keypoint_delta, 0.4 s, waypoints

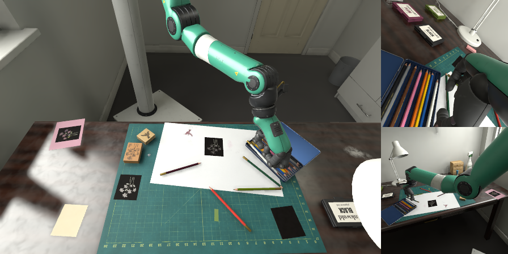R 272 542 335, 0 100 5, 38 4 -92, 26, tips 24 24 134, 25 85 135, 9 54 93. Camera 1341, 2 76 65, 100 -3 0

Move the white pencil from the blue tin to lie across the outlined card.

R494500509518501485489499509t500513499i500493500m500500500
